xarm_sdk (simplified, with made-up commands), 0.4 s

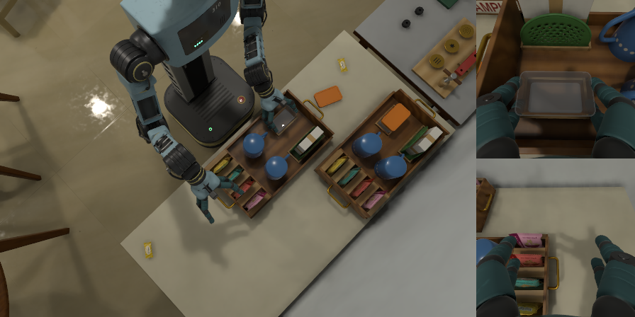R 516 -333 1001, 71 -1 -71, -1 -100 0, 108, tips 18 -62 132, 19 62 131, -19 62 132, -19 -63 132. L 438 42 824, 67 0 -74, 0 -100 0, 90, tips 19 53 132, 19 -53 132, -19 -54 132, -19 53 132. Base. Camera 569 -303 2021, -11 10 -99, 70 71 -1
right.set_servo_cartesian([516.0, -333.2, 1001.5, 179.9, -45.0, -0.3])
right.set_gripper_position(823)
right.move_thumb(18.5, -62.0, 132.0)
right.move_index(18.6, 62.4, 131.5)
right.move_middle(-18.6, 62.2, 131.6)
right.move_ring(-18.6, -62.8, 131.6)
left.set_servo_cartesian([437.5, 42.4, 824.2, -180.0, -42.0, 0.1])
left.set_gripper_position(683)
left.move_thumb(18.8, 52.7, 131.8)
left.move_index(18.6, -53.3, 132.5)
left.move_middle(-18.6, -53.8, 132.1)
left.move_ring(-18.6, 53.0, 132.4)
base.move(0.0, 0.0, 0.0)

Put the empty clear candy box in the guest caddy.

right.set_servo_cartesian([498.4, -413.2, 975.3, 180.5, -44.0, -9.0])
right.set_gripper_position(563)
right.move_thumb(18.5, -44.4, 129.7)
right.move_index(18.6, 43.7, 129.4)
right.move_middle(-18.6, 44.2, 129.5)
right.move_ring(-18.6, -44.7, 130.0)
left.set_servo_cartesian([433.3, 42.2, 839.8, -179.8, -42.1, 0.0])
left.set_gripper_position(787)
left.move_thumb(18.8, 61.0, 132.1)
left.move_index(18.6, -60.8, 132.7)
left.move_middle(-18.6, -61.3, 132.2)
left.move_ring(-18.6, 60.5, 132.6)
